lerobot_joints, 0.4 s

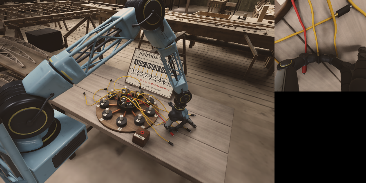R joints 24 56 -12 99 24 23 -10, 644 -382 864, 6 -6 -100, 74 -67 9, 6, tips 0 -21 157, 30 120 161, 0 8 159, -30 120 161. Torso joints 645. Base. Camera -121 -454 1621, 75 35 -56, 46 -88 6
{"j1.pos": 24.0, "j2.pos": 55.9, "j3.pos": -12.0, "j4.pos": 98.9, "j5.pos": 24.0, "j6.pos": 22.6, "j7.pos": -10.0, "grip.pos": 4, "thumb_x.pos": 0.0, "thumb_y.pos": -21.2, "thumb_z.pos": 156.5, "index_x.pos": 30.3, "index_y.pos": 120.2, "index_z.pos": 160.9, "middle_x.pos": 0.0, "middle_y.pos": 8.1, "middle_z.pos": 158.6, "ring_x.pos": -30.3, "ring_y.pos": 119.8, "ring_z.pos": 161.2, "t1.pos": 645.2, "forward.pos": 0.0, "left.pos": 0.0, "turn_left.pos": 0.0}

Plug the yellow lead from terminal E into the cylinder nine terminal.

{"j1.pos": 23.8, "j2.pos": 55.1, "j3.pos": -12.1, "j4.pos": 99.5, "j5.pos": 23.9, "j6.pos": 22.3, "j7.pos": -9.9, "grip.pos": 0, "thumb_x.pos": 0.0, "thumb_y.pos": -3.2, "thumb_z.pos": 147.5, "index_x.pos": 30.3, "index_y.pos": 107.6, "index_z.pos": 169.3, "middle_x.pos": 0.0, "middle_y.pos": -15.7, "middle_z.pos": 141.7, "ring_x.pos": -30.3, "ring_y.pos": 107.8, "ring_z.pos": 169.1, "t1.pos": 645.2, "forward.pos": -0.1, "left.pos": 0.0, "turn_left.pos": 0.0}
